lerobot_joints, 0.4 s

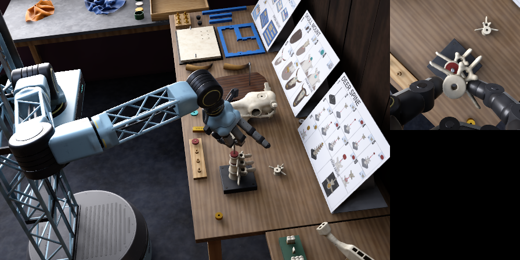R joints 81 77 96 100 111 -73 -111, 702 -298 1085, 28 23 -93, 64 -77 1, 28, tips 0 -25 175, 30 125 157, 0 26 178, -30 -25 119. Torso joints 553. Base. Camera 535 -1292 2041, 4 74 -67, 99 -12 -8
{"j1.pos": 81.3, "j2.pos": 77.5, "j3.pos": 95.8, "j4.pos": 99.7, "j5.pos": 110.6, "j6.pos": -73.2, "j7.pos": -111.5, "grip.pos": 18, "thumb_x.pos": 0.0, "thumb_y.pos": -25.2, "thumb_z.pos": 175.3, "index_x.pos": 30.3, "index_y.pos": 125.2, "index_z.pos": 156.5, "middle_x.pos": 0.0, "middle_y.pos": 25.7, "middle_z.pos": 177.9, "ring_x.pos": -30.3, "ring_y.pos": -25.1, "ring_z.pos": 119.1, "t1.pos": 552.6, "forward.pos": 0.0, "left.pos": 0.0, "turn_left.pos": 0.0}

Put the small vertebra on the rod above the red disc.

{"j1.pos": 80.4, "j2.pos": 77.4, "j3.pos": 95.5, "j4.pos": 99.6, "j5.pos": 110.2, "j6.pos": -72.7, "j7.pos": -110.8, "grip.pos": 9, "thumb_x.pos": 0.0, "thumb_y.pos": -17.1, "thumb_z.pos": 173.0, "index_x.pos": 30.3, "index_y.pos": 127.6, "index_z.pos": 153.8, "middle_x.pos": 0.0, "middle_y.pos": 12.2, "middle_z.pos": 174.1, "ring_x.pos": -30.3, "ring_y.pos": -25.4, "ring_z.pos": 119.9, "t1.pos": 552.6, "forward.pos": 0.1, "left.pos": 0.0, "turn_left.pos": 0.0}
